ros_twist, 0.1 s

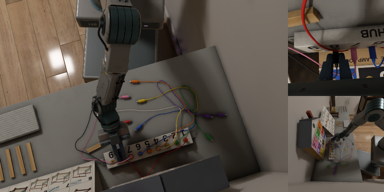R 692 73 49, 81 26 -53, -31 95 -1, 10. Camera 726 166 1309, -21 -1 -98, -3 100 -1

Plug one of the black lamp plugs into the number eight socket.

twist: {linear: {x: 0.000, y: -0.001, z: -0.023}, angular: {x: 0.00, y: 0.00, z: 0.00}}
gripper: {position: 0.000}
